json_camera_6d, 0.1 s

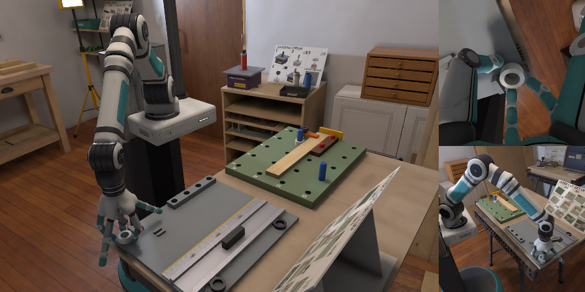R -268 250 923, 5 89 46, -87 -18 45, 50, tips 0 -33 146, 113 -36 129, 19 26 147, -19 26 147, -113 -37 129. Base. Camera 1523, -5 -89 -46
{"arm": {"position": [-0.268, 0.250, 0.923], "rotation": [-0.484, 0.420, -0.768, -0.874, -0.183, 0.451], "gripper": 0.050, "thumb": [0.000, -0.033, 0.146], "index": [0.113, -0.036, 0.129], "middle": [0.019, 0.026, 0.147], "ring": [-0.019, 0.026, 0.147], "little": [-0.113, -0.037, 0.129]}, "base": [0.000, 0.000, 0.000]}

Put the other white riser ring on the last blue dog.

{"arm": {"position": [-0.268, 0.250, 0.923], "rotation": [-0.484, 0.420, -0.768, -0.874, -0.183, 0.451], "gripper": 0.047, "thumb": [0.000, -0.028, 0.146], "index": [0.114, -0.037, 0.128], "middle": [0.017, 0.023, 0.147], "ring": [-0.017, 0.023, 0.147], "little": [-0.115, -0.037, 0.127]}, "base": [0.000, 0.000, 0.000]}
